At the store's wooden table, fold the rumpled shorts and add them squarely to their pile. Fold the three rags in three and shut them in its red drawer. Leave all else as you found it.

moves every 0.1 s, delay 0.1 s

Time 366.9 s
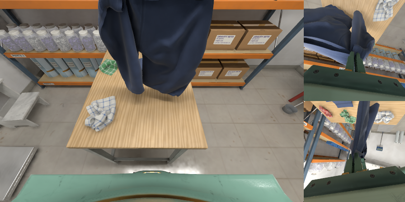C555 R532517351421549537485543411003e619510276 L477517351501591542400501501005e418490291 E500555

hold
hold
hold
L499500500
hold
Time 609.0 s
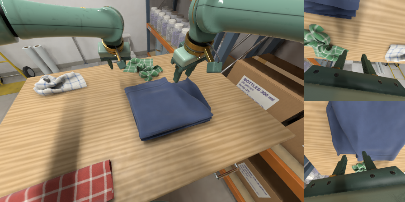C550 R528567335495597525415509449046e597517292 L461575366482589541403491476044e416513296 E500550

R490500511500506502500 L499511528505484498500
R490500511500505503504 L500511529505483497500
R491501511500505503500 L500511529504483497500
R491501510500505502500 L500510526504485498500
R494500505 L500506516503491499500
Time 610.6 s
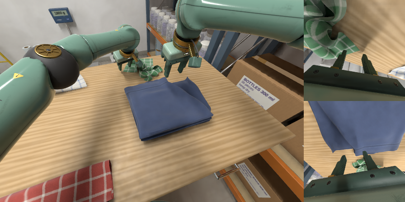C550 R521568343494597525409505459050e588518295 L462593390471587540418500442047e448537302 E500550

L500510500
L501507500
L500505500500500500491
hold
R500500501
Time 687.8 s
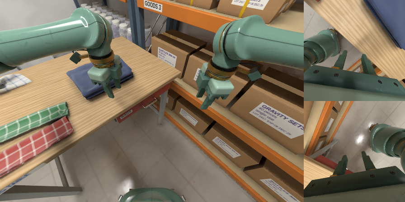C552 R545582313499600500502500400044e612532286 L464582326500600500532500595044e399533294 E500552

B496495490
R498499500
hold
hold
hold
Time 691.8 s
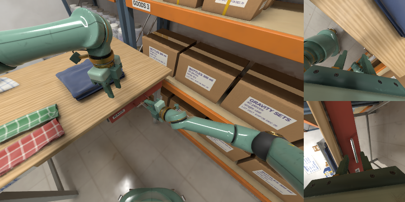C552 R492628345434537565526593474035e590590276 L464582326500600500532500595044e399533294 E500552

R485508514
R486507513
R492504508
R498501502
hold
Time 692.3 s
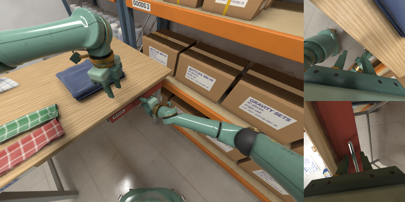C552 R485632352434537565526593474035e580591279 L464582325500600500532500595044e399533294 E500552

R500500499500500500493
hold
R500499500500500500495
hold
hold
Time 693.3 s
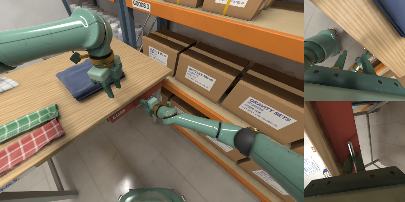C552 R485632352434537565526593473012e580591279 L464582326500600500532500595044e399533294 E500552

R500500500500500500496
hold
R500500500500500500497
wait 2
R504500496
R509500491
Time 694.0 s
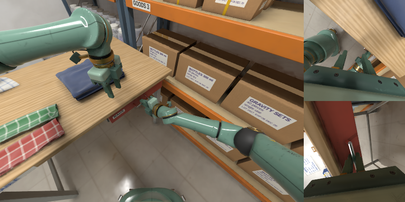C552 R485632352434537565526593473010e580591279 L464582326500600500532500595044e399533294 E500552

R516500484
R521500480
R523500478
R523500478
R522500478
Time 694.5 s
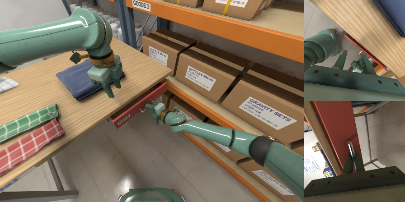C552 R495632341435537566526593473010e593593271 L464582326500600500532500595044e399533294 E500552

R522500479
R523500479
R523500479
R523500479
R523500479
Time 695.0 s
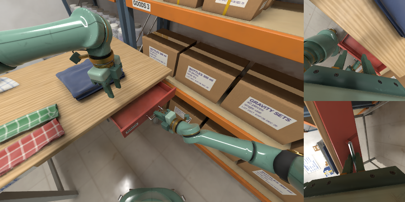C552 R506632330434537566526593473010e602593262 L464582326500600500532500595044e399533294 E500552

R524500479
R524500479
R524500479
R522500481
R515500489
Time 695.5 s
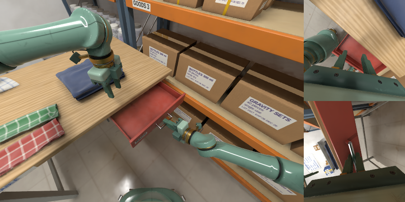C552 R518632318434537565526593473010e613590249 L464582326500600500532500595044e399533294 E500552

hold
hold
hold
R509500494
R516500486e512491486
R520500482
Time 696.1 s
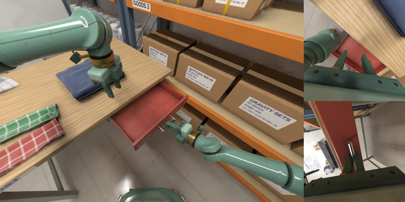C552 R521632315434537565526593473010e616589244 L464582325500600500532500595044e399533294 E500552

R519500482500500499500
R518500482
R517500483
R511500489
R504500496
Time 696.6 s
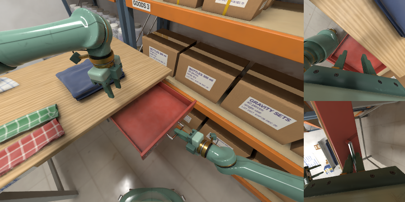C552 R530632305434537565526593474010e622584233 L464582326500600500532500595044e399533294 E500552

hold
hold
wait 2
R504500496
R508500492
R510500489
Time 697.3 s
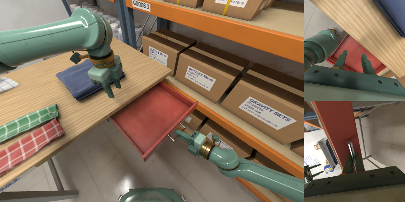C552 R531632304434537565526593473010e623583231 L464583326500600500532500595044e399533294 E500552

R510500489
R510500490
R510500490
R509500490
R509500491
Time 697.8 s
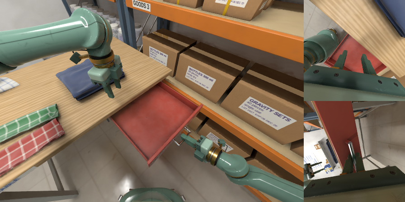C552 R537632298434537565526593473010e625580221 L464582326500600500532500595044e399533294 E500552

hold
R502500498
hold
hold
R504500496
R507500493
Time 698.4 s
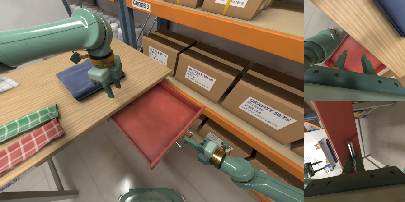C552 R539632297434537565526593473010e625580219 L464582326500600500532500595044e399533294 E500552

R508500492
R507500492
R507500492
R508500492
R508500492
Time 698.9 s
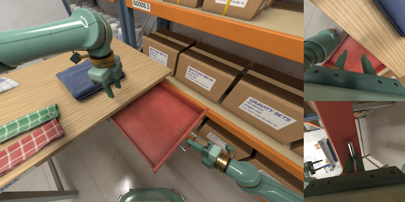C552 R542632293434537565526593473010e624579212 L464582326500600500532500595044e399533294 E500552

R507500493
R506500494
hold
hold
hold
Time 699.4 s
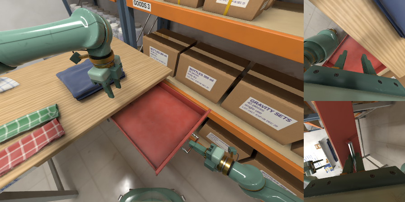C552 R544632291434537565526593474010e623579207 L464583326500600500532500595044e399533294 E500552

R502500498
R499500500500500499514
R499500501500500499508
hold
hold
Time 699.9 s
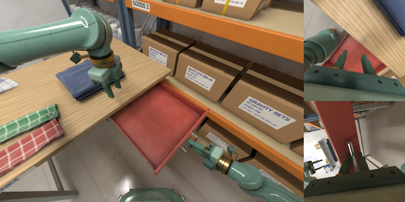C552 R543632292434538565527593473018e624578210 L464582326500600500532500595044e399533294 E500552

R500500499500500500518
hold
hold
R500499500
R502498499
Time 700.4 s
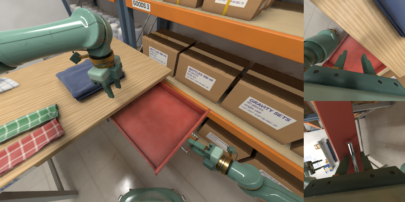C552 R543632292434538565527593473036e624578210 L464582326500600500532500595044e399533294 E500552

R509494491
R516487484501500501504
R518472491502500502500
R517458503504501504500
R515451510505500505500e501485484
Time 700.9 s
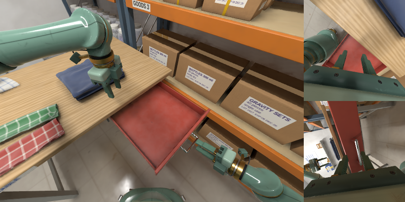C552 R550623288433535566525594475040e624573200 L464582326500600500532500595044e399533294 E500552

R512453511505500505503
R498469514502500502500
R483486519499500500500
R477494521499500499500
R480496518498501498500e515486561
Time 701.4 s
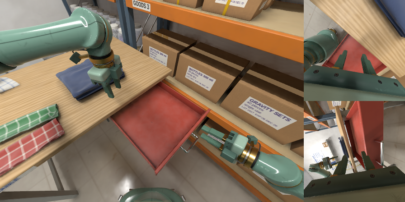C552 R549607296432530567521595478043e631563207 L464582326500600500532500595044e399533294 E500552

R485497515498501497500e506494544
R486498514498500497500e500502532
R484498515497500497500e496509527
R478497520497500497500e491518530
R471496526496500496503e486524539
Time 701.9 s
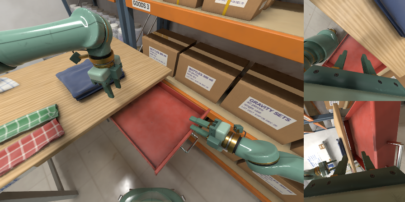C552 R539606306434536566526593474043e634562231 L464582326500600500532500595044e399533294 E500552

R468495528491501495500
R469494526487502493500
R470493524485502492500
R471493522485502492500
R482495514490502495500
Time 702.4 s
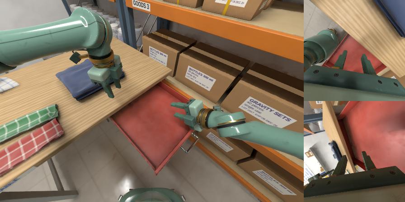C552 R521603322443559557536581453046e619573263 L464582325500600500532500595044e399533294 E500552

R494497505
hold
hold
R501498500497506501500 L500500500501494500500
R502496500493512502500 L500500499501488499500
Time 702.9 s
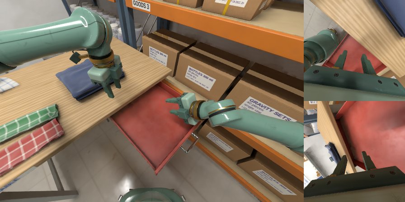C552 R520602323445562556536578449046e617573266 L464582326500600500531500595044e399533294 E500552

R502494500492514503500 L500500498501486499500
R501494500492514503500 L500500499501486499500
R502495500491514502500 L501500499501486499500
R502494500491514502500 L500500499501486499500
R502494500492515503500 L500500499501486499500
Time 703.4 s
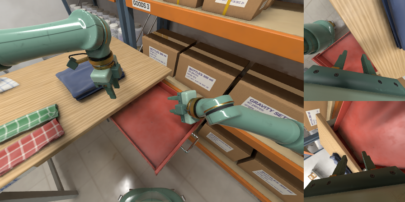C552 R521599323457569559516570430046e613576270 L464583325501600502505498600044e398531293 E500552

R502495500492515503500 L500500499501486500500
R502495500492514502500 L501500499501486500500
R502495500492514502500 L501500499502486499500
R502495499491514503500 L500500499502486499500
R501494499491514503500 L500500499501486499500
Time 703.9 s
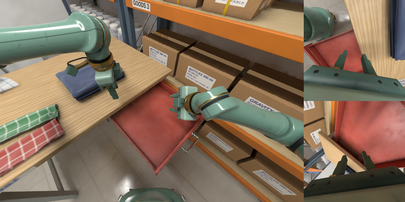C552 R522597323469576558492558419046e607577276 L464583325502600506477495597044e397529293 E500552

R502495499492514502500 L500500499501486499500
R502495499492514502500 L500500499501486499500
R501495499491515503500 L500500499501486499500
R502495499491515503500 L500500499501486499500
R503495498493515503500 L501501499501487499500
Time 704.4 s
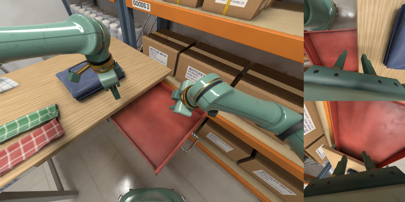C552 R523594323481584551463542417046e600573284 L465583325502600508450494586044e397527292 E500552

R505495497494516503500 L501501498501489499500
R506496496494517503500 L501500498501489499500
R506497496494517504500 L501500499501489498500
R505496496495517504500 L501500499501489498500
R505496496495517504500 L501501499501489499500
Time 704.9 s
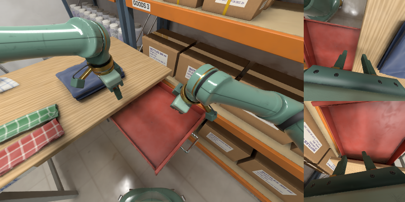C552 R526592321490588546436530429046e599566289 L465584324503599510432494573044e396526292 E500552

R505496496495517503500 L501501498501489499500
R506497496494517503500 L502501498501489498500
R505496496494517504500e500488505 L501500499501489498500
R505496496494517504500e500488504 L501500499501489498503
R505496496495517504500e501486504 L501500499501489498500
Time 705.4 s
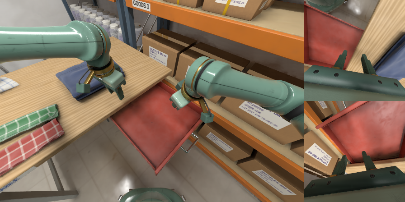C552 R528590319497592539416519449046e599560291 L466585324503599513419495558046e396525291 E500552

R505496495495517504500e502485503 L501501499500489499500
R505496495494517504500e502486503 L501501498500489499500
R505496496494517503500e501487503 L501500498501489498500
R505496496495517503500 L501500499501489498500
R504496495495516504503 L501501499501489499500
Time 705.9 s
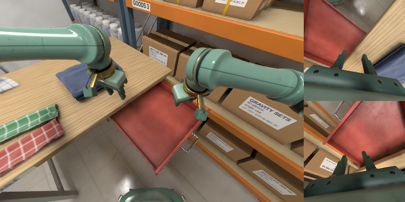C552 R531588317502595530403509478046e600552293 L466585323503599514408497540047e396524291 E500552

R505496495495516504500 L502501498501489499500
R505496496495517504500 L502500499501489498500
R504496495494517504500 L501500499501489498500
R504496495494516503500 L500501498501490499500
R502497497497510502500 L501500499501494499500
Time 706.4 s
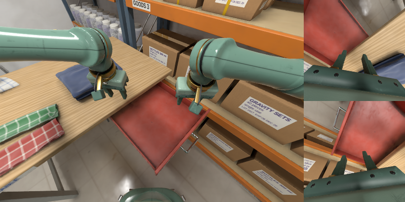C552 R534586315503598518401501513049e603544293 L467586323503599517402500517047e397522291 E500552

hold
hold
hold
B501501502
B502503507
B505507514
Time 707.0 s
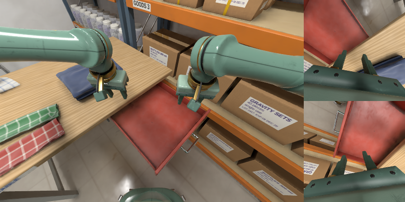C552 R534586315503598517401500516049e603544293 L467586323503598518401500516047e397522292 E500552

B508511522
B510514530
B513518537
B515521543
B516524548
